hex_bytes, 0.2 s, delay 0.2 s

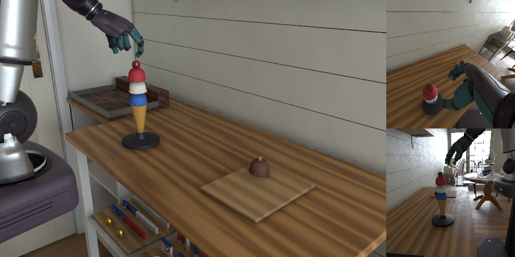R -197 166 1066, 11 90 43, 95 3 -30, 61, tips 15 8 124, 24 84 126, 6 84 126, -10 42 64, -22 40 57. Camera 493, 0 36 93, 100 1 0

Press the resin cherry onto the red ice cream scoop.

73880B7798008008005E68008008008008008008008008008017F880C80D7F9814
